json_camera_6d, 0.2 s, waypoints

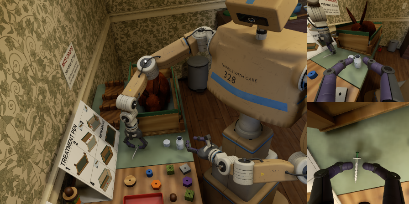R -86 243 1298, 12 78 61, 95 8 -29, 20, tips 0 -19 130, 0 18 131. L 177 176 1124, -45 -26 85, 86 -39 34, 24, tips 0 20 146, 0 -20 146. Base. Camera 984, -12 -78 -61
{"right": {"position": [-0.086, 0.243, 1.298], "rotation": [0.276, -0.619, 0.735, 0.953, 0.078, -0.292], "gripper": 0.020, "thumb": [0.000, -0.019, 0.130], "index": [0.000, 0.018, 0.131]}, "left": {"position": [0.177, 0.176, 1.124], "rotation": [-0.245, -0.883, -0.400, 0.858, -0.390, 0.336], "gripper": 0.024, "thumb": [0.000, 0.020, 0.146], "index": [0.000, -0.020, 0.146]}, "base": [0.000, 0.000, 0.000]}

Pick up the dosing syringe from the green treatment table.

{"right": {"position": [-0.088, 0.246, 1.301], "rotation": [0.284, -0.619, 0.732, 0.951, 0.082, -0.300], "gripper": 0.020, "thumb": [0.000, -0.018, 0.130], "index": [0.000, 0.018, 0.131]}, "left": {"position": [0.177, 0.177, 1.124], "rotation": [-0.245, -0.883, -0.400, 0.858, -0.390, 0.335], "gripper": 0.024, "thumb": [0.000, 0.021, 0.146], "index": [0.000, -0.020, 0.147]}, "base": [0.000, 0.000, 0.000]}
